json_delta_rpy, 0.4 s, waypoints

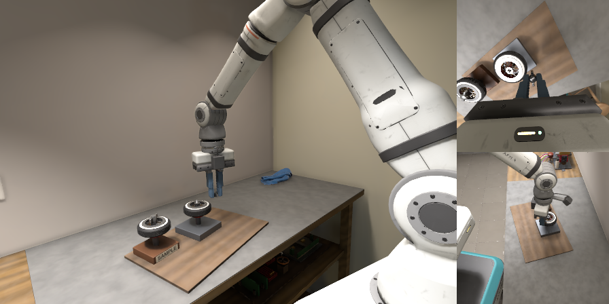R 534 143 118, -1 0 -100, -5 -100 0, 14. Camera -98 412 362, 88 -44 -18, -45 -89 -4

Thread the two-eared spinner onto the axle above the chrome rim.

{"arm": {"position": {"x": 15.7, "y": 50.1, "z": 4.8}, "rotation": {"roll": 0.4, "pitch": -0.1, "yaw": 13.7}, "grip": 0.04}}
